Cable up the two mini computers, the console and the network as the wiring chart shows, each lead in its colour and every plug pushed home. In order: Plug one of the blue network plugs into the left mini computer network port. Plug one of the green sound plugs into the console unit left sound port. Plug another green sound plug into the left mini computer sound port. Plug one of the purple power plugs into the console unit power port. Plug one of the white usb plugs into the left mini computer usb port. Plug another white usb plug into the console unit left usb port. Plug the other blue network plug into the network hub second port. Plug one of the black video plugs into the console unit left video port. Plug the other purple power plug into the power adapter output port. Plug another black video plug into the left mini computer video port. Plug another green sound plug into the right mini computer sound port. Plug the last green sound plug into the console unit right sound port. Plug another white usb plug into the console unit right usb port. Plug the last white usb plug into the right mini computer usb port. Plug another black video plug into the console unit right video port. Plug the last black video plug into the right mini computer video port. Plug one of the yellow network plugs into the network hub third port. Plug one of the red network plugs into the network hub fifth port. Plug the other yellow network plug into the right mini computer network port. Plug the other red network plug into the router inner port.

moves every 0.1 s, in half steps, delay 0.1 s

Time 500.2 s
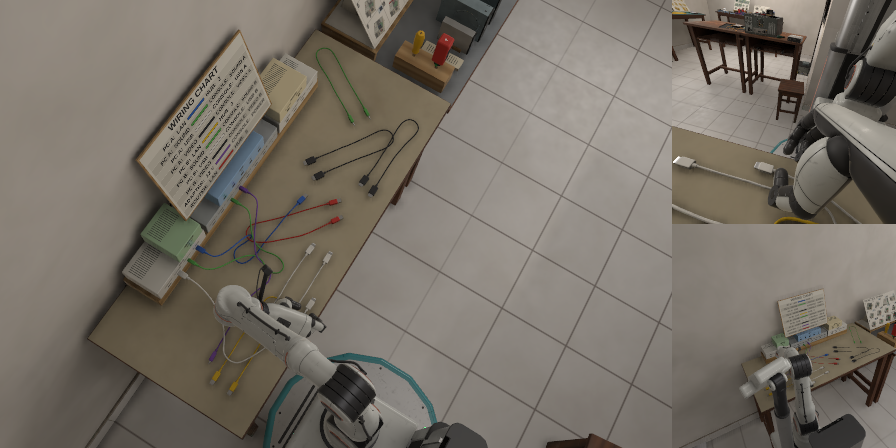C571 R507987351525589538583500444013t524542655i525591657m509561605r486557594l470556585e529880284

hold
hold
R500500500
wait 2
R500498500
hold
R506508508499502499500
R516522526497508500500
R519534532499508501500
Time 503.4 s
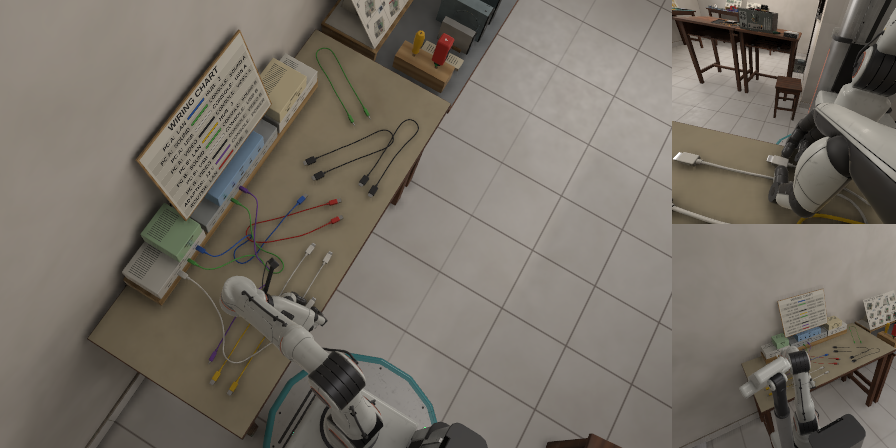C571 R509996356527589536580500440005t525546655i525583657m509561605r486557594l470556585e524882291

Rt499504500i500495500
Rt499502499i500498499
R503504500t500506498i501495497m500501498r500500497l500500498
Rt500510496i502491495m500500495r500500496l501500496
Rt500510496r500500496
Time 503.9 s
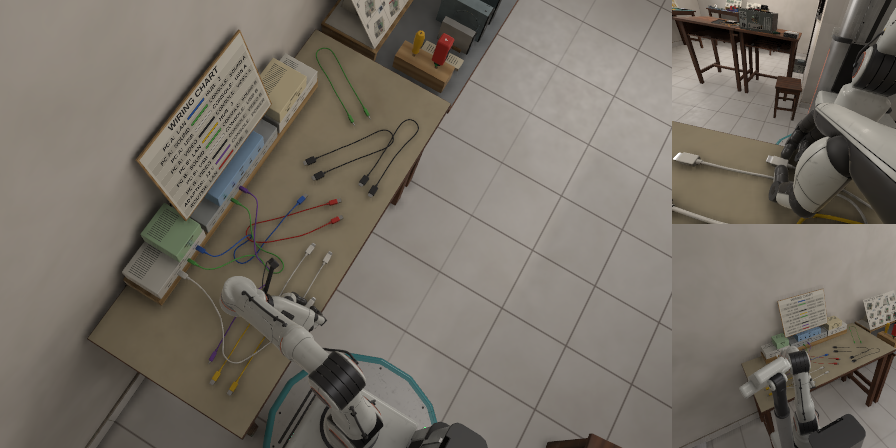C571 R509996356527589536580500440003t525547655i526580657m509562604r486557593l470556584e524882291

Rm500500495r500500496l501501496
Ri501492496m500500496r500500496l501501496
Rm500500496r500500496
Rm500500496r500501496l500501497
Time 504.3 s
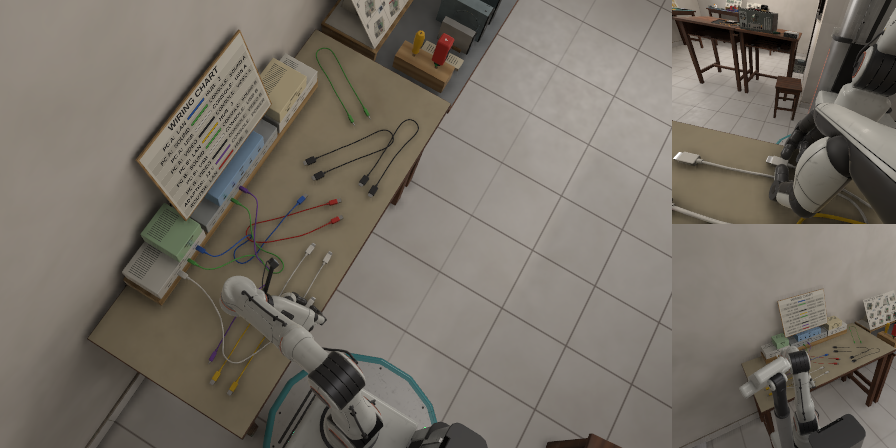C571 R509996356527589536580500440002t525548654i526579656m509562598r486557588l470557578e524882291

Rm500500496r500501496l500501497
Rm500500496r499501496l500501497
Rm500501496r499501497l500501497
hold
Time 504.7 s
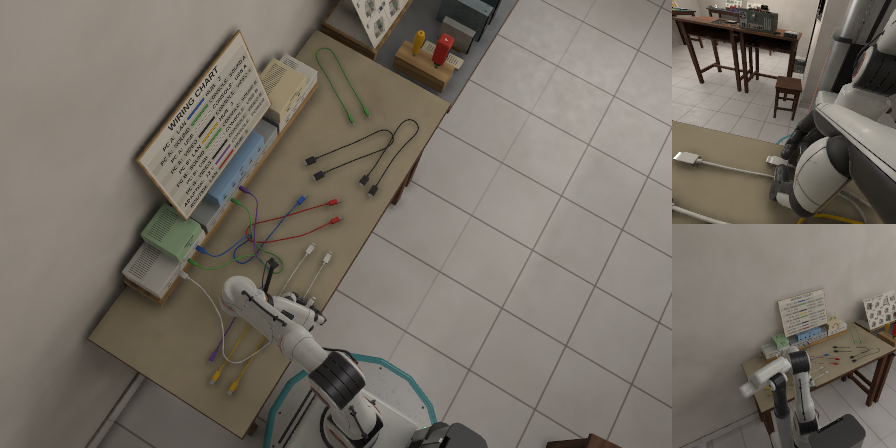C571 R509996356527589536580500440002t525548654i526579656m509562593r486558583l470558575e524882291

R503498500t500511496i502490495m500502498r500502498l500501499
R501480501500496500500t501515494i503487493
R496458507500492500500t501516494i503486493r500502499
R485444519500482500500t501511496i502489495r499502499l500500499
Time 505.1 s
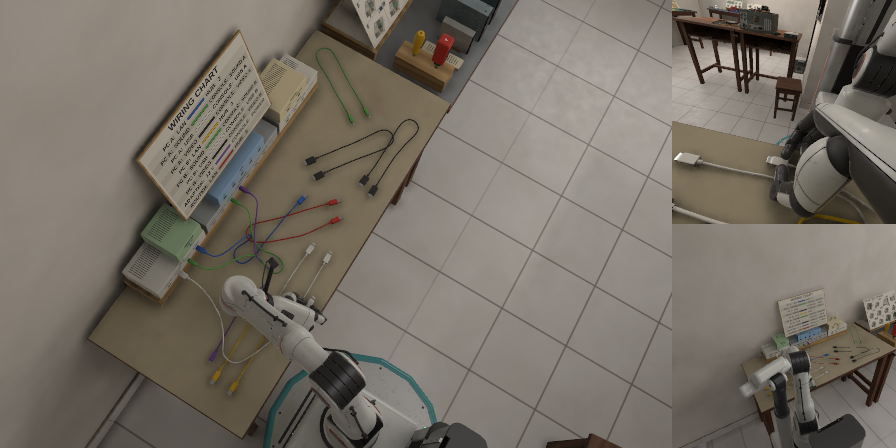C571 R510994357527589536580500440002t525548654i526580657m509564589r486559580l469559573e524881290

R474442533500470497500t501512495i501488493
R470446541500464497500t501513494i501486492
R469452542501464499500t502515493i502485491
R467460543501464499500
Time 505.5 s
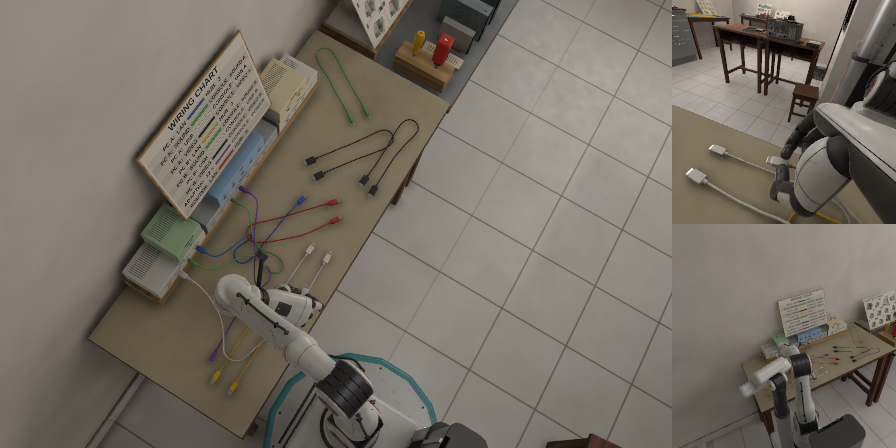C571 R504982363520590540590499457002t524549655i526580657m509564589r485561579l469559572e528880286

R469470542501462499500
R469480542501462499500
R470488541503464500500
R469494542503464500500
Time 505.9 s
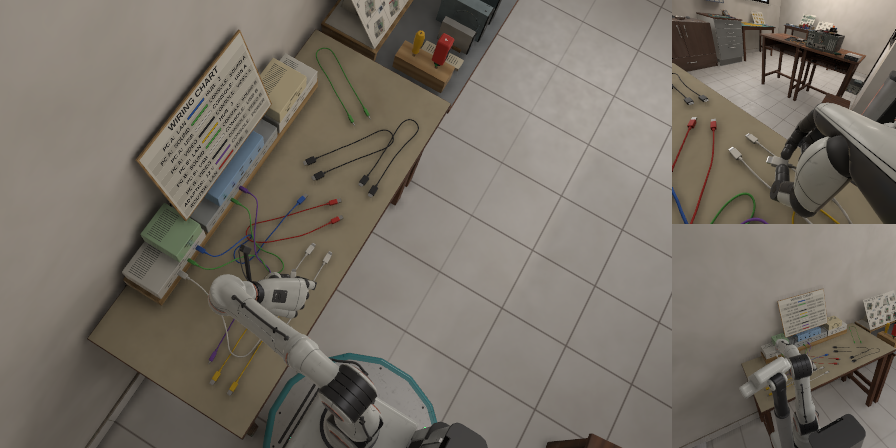C571 R497976373509590543599498484002t524549655i526580657m509564589r485561579l469559572e529880284

R470498543503462500500
R472500542503462500500
R470498541503462500500
R469498542503462500500
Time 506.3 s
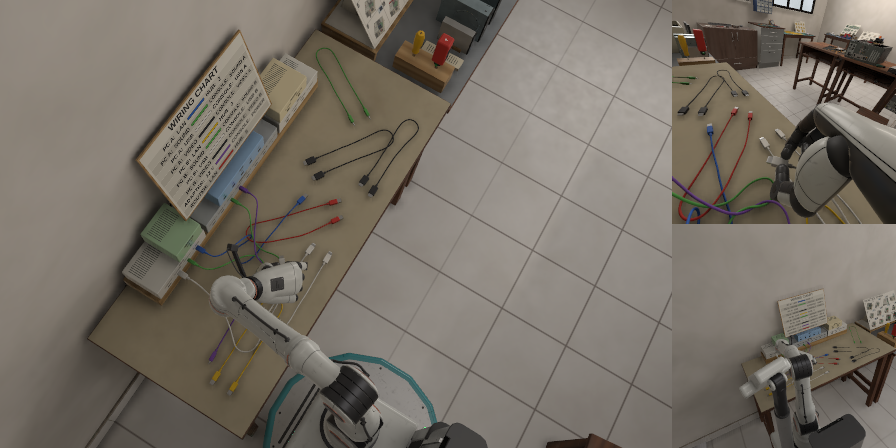C571 R489975382497589545599497512002t524549655i526580657m509564589r485561579l469559572e530879283

R470498543501462501500
R470500543501462501500
R470500541503464500500
R472500542503464500500
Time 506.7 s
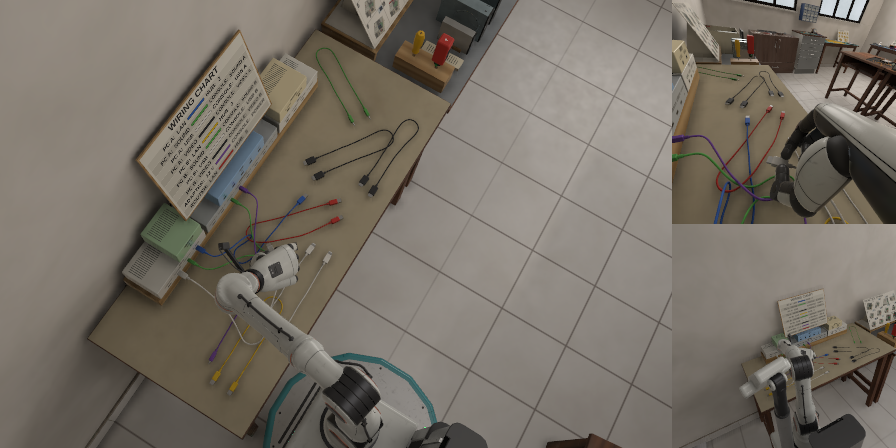C571 R481975391485589542592497539002t524549655i526580657m509564589r485561579l469559572e531879283

R470502543501462501500
R470504543501462501500
R469504542503464500500
R462508546504464501500
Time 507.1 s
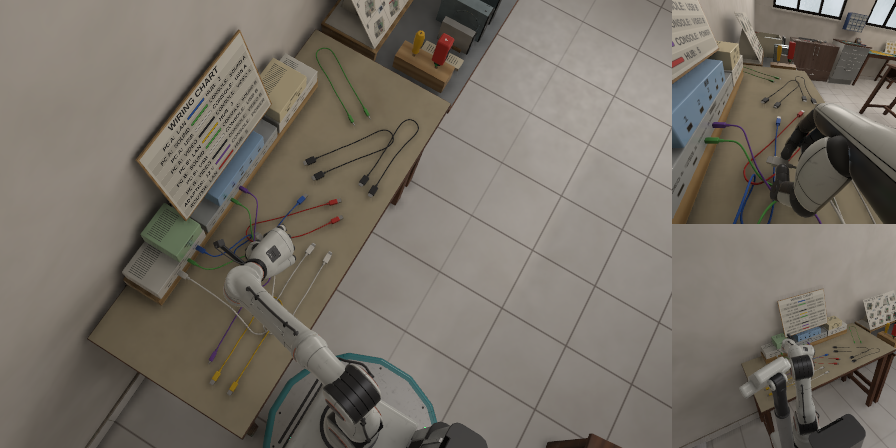C571 R474976401475590537578496563002t524549655i526580657m509564589r485561579l469559572e531879284

R456512550503466503500
R456516544501478501500
R460516531501490501500
R474510516
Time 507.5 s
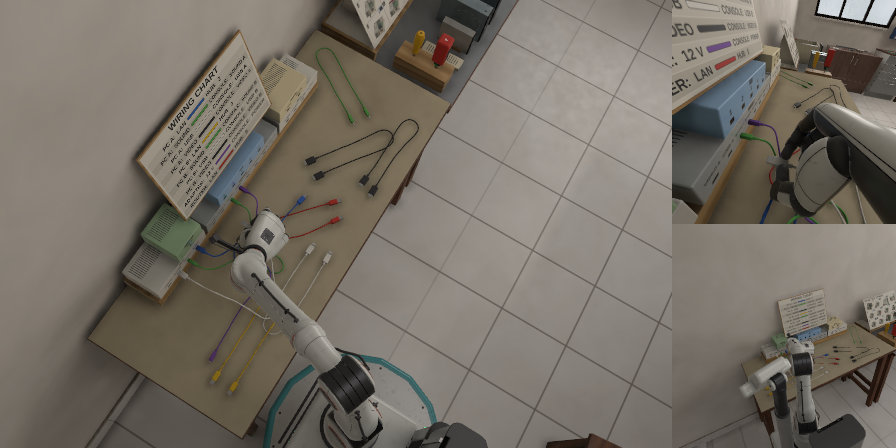C571 R464979410468590530561496579002t524549655i526580657m509564589r485561579l469559572e528881290

hold
Rt501513494i503486492
Rt500509496i502491495m500500499r500501499
R501500499501500501500t500507497i502492496
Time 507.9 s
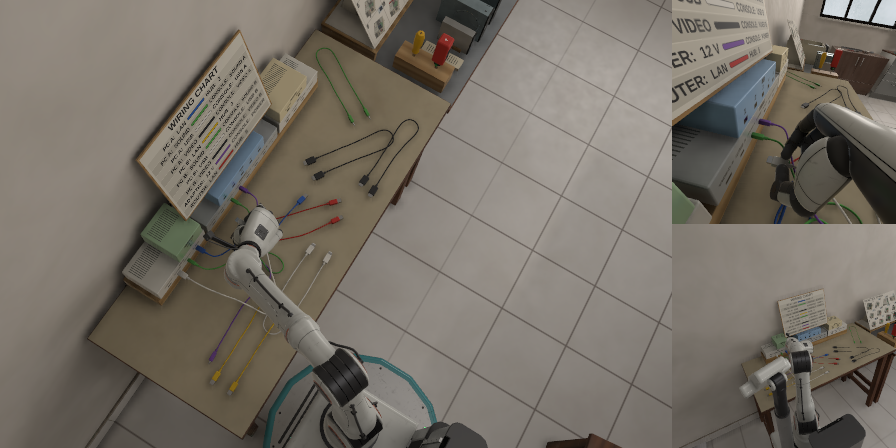C571 R460981412467589530560495580002t524549655i526580657m509564589r485561579l469559572e526882292

hold
hold
hold
R492496506501502501500
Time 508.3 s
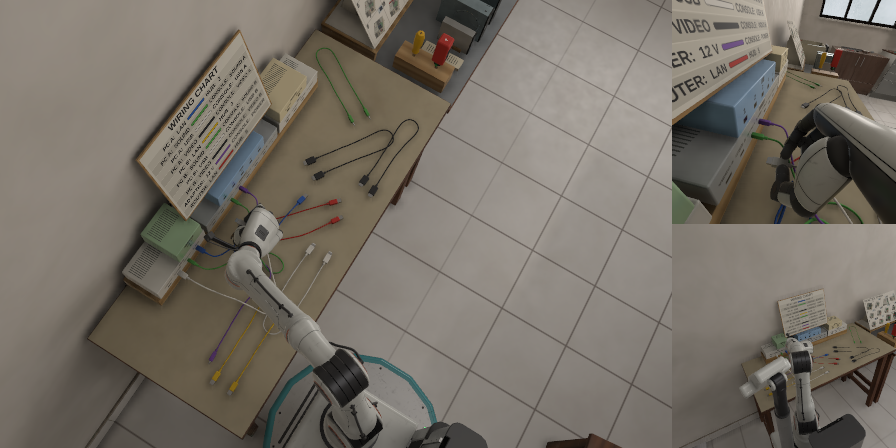C571 R460981412466589531560495580002t524548654i527580657m509564588r486562579l469559572e526881292

R481494512503502503500
R472496515503502503500
R472498515
R475496515500502503500m500500501
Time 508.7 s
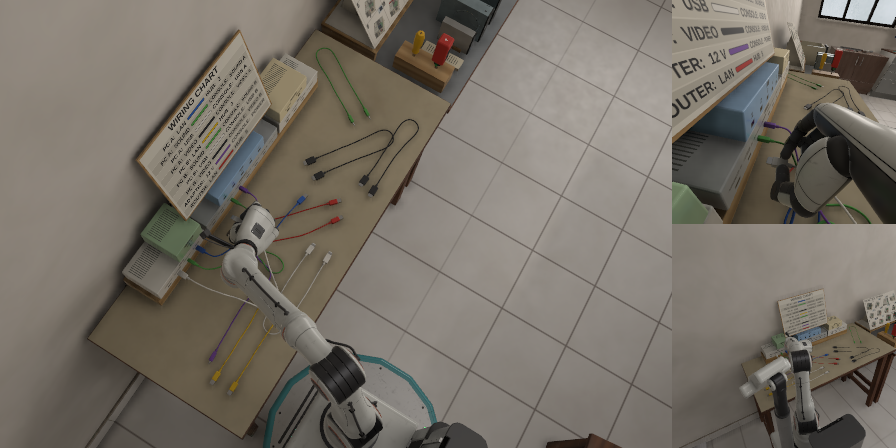C571 R457980415465588532561495579002t524549654i527580657m509564588r486562579l469559572e523882295

R481496512t500509496i501490495
R486498506t501511495i502489494
R492498503t501509496i502490495
Rt501507497i501492496m500500499
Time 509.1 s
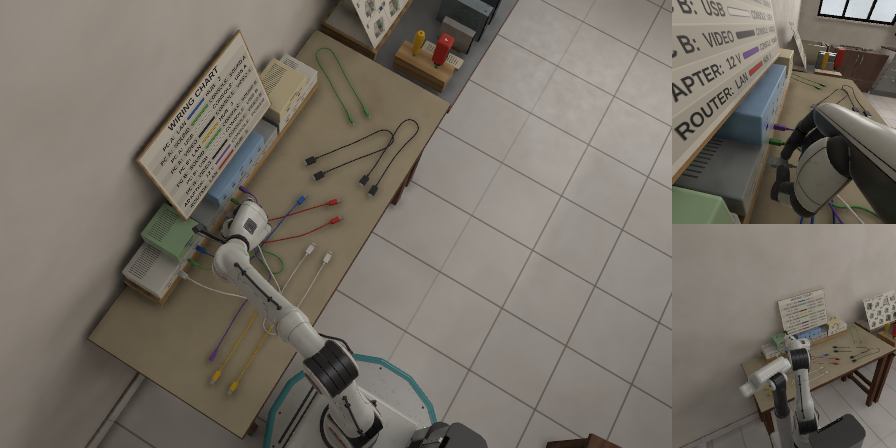C571 R452980418465588532562496579002t523549654i526580657m509564589r486562579l469559572e520884298

hold
hold
hold
hold
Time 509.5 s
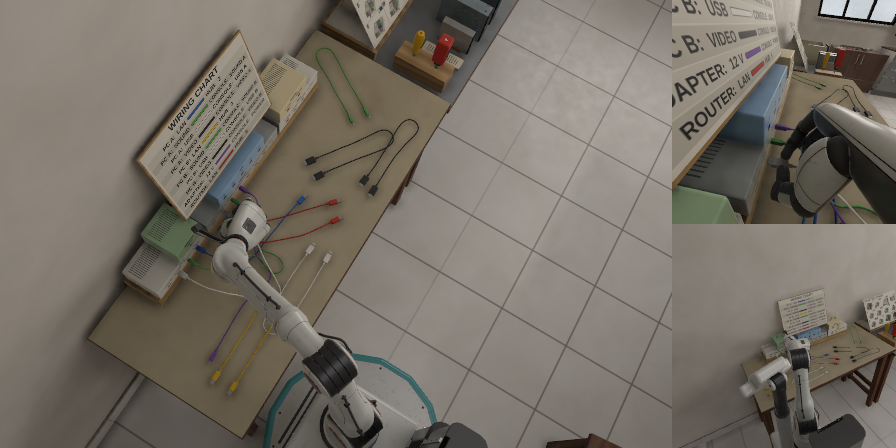C571 R451980418465588533562496579002t523548654i526580657m509564588r486562579l469559572e520884298

hold
R503496497
hold
R501498499
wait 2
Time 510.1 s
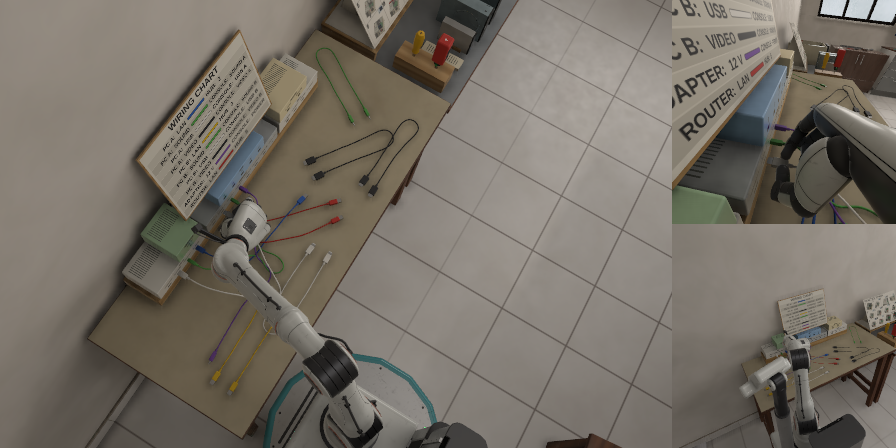C571 R452979418465588533562496579002t523548654i526580657m509564588r486562579l469559572e520884298

R500500503500496500500
R499502504501492499500
R499502504500492500500
R497498500500496500500
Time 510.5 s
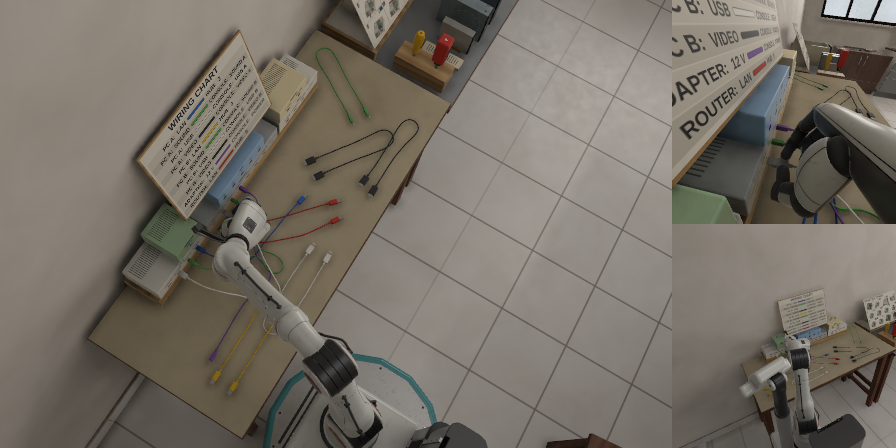C571 R451980418464588532559495580002t523548654i526580657m509564588r486562579l469559572e520884298

R497496500
R496498502
R494498503
R494498503
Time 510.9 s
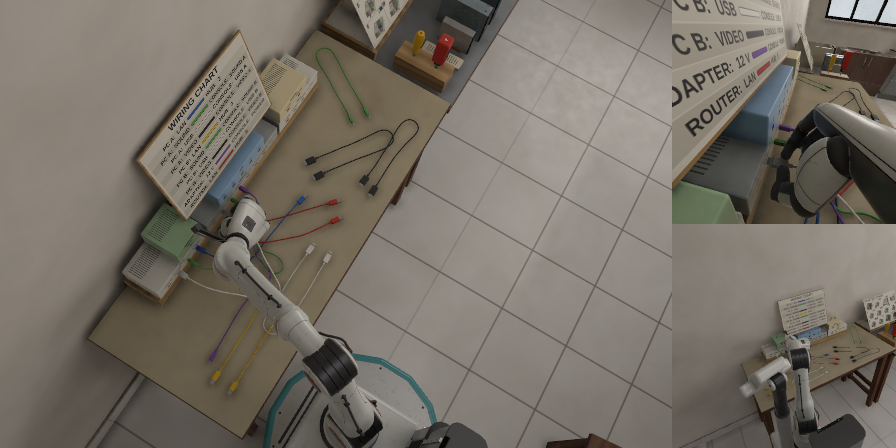C571 R450980419464588531558495581002t523548654i526580657m509564588r486562579l469559572e520884298

Rt501508497i502491495m500500501
R494498500t502510496i502489494
Rt502511495i502488493
Rt503513495i503487493
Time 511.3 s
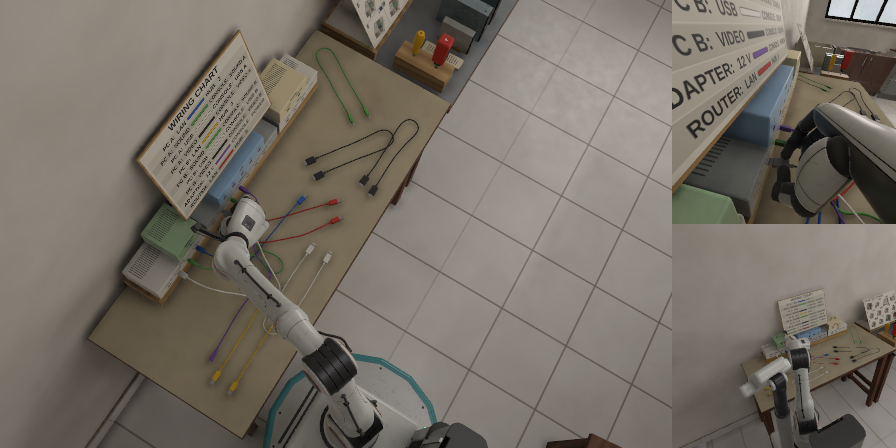C571 R450980419464588531558495581002t522549654i526580657m509564589r486562579l469559572e520884299

Rt503514494i503485491
Rt503515494
hold
hold
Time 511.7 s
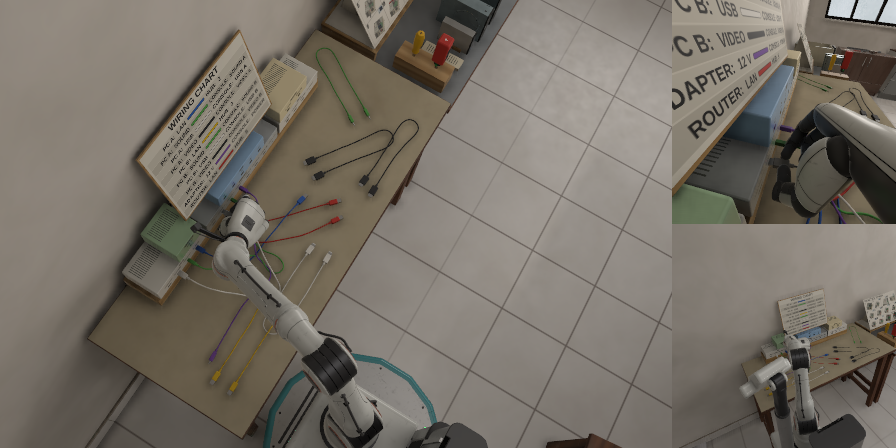C571 R450980419464588531558495581002t522549654i526580657m509564589r486562579l469559572e520884299

R497498500500504500500
R497498497500510500500
R496500499500508500500
R497502500500504500500
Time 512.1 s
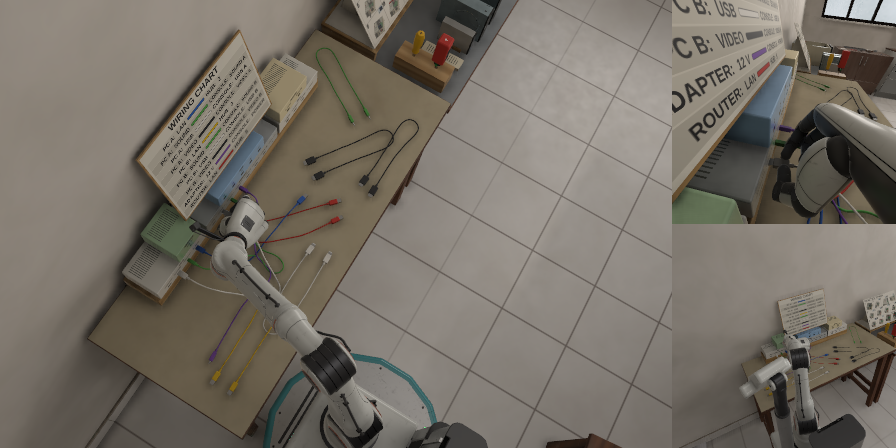C571 R450980419465588532561495579002t522549654i526580657m509564589r486562579l469559572e519885299

hold
R497498500
hold
hold
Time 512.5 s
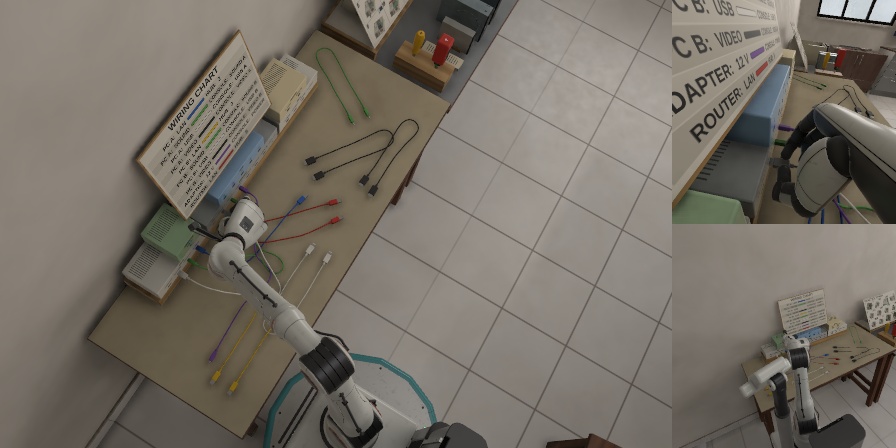C571 R450980419465588533562495578002t522549654i526580657m509564589r486562579l469559572e518885299

Rt505516493i504483490r500500501l501500501
R492498503t506525487i505475484m500500501r500499501
R486498506500502500500t507529484i504472480
R485500508501504499500t508530483i501472480
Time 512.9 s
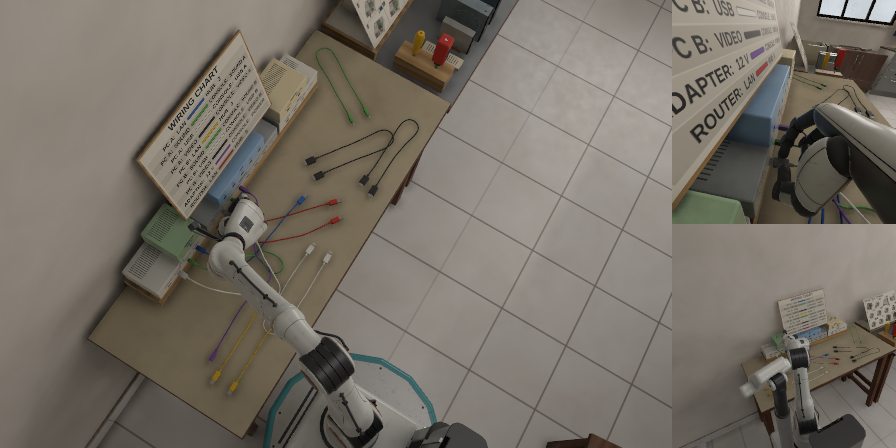C571 R449980419465588533562495578000t521550654i531579657m509564589r486561580l469559572e518885300

R487500505503508497500i505470479m500500499r500501499
R487500505503510497500
R486502506501510499500
R485500508504508498500
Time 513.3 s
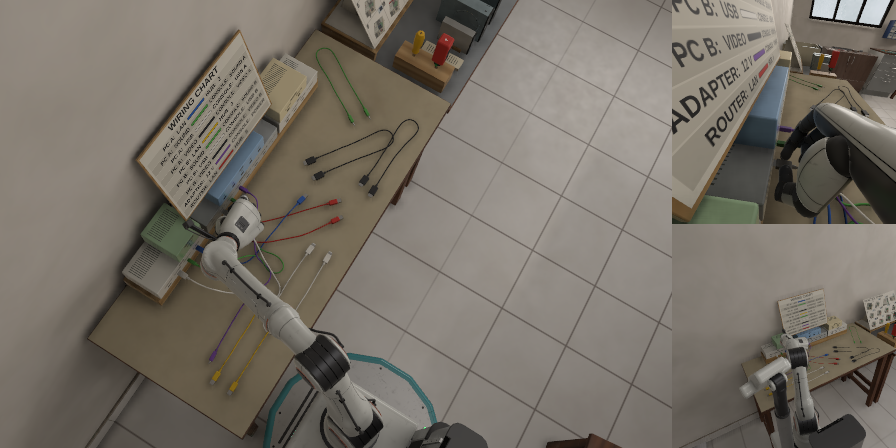C571 R448980420468588536567494574001t518550654i526580658m509564589r486561580l469559572e515886301

R485500508504506498500
R489500506503506500500
R488500507503506500500
R486500509503506500500
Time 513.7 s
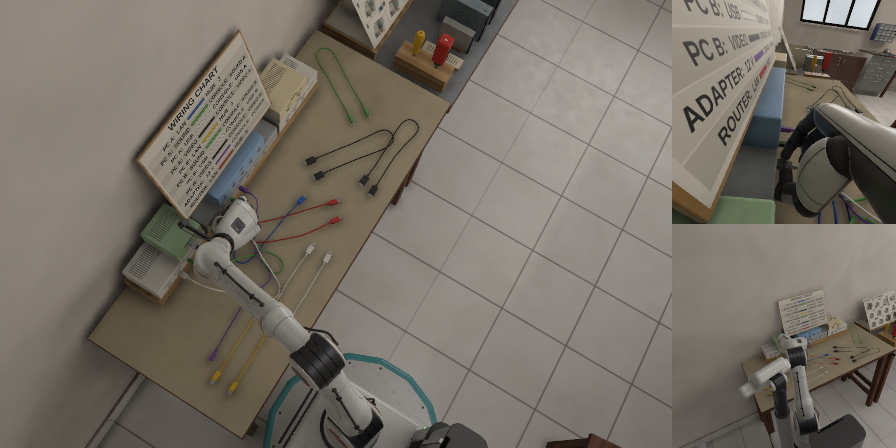C571 R447980421471587539571492570001t519550654i526580658m509564589r486561580l469559572e513888302

R486500509503504500500
R486502509
hold
hold
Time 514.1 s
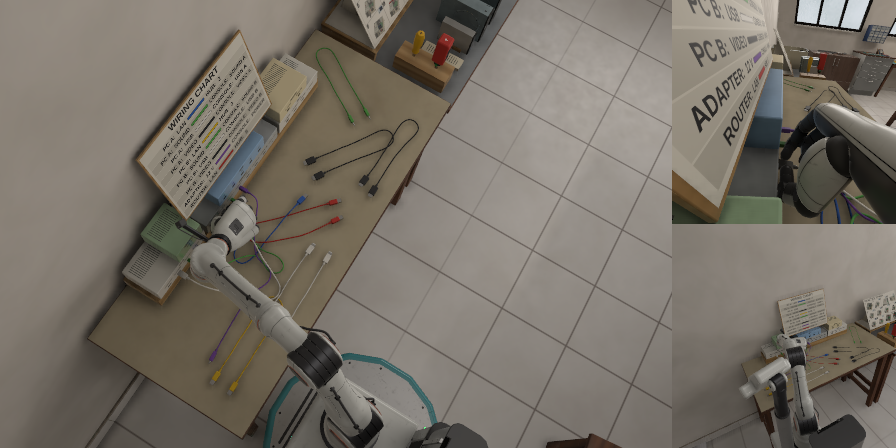C571 R447980421473587542573490568000t517550654i525580658m509564589r486561580l469559572e511888303

R497502503t507518491i504480488
Rt501503499i501496499
R494502503500502500500t499499500i499501500
Rt500498500i499502500
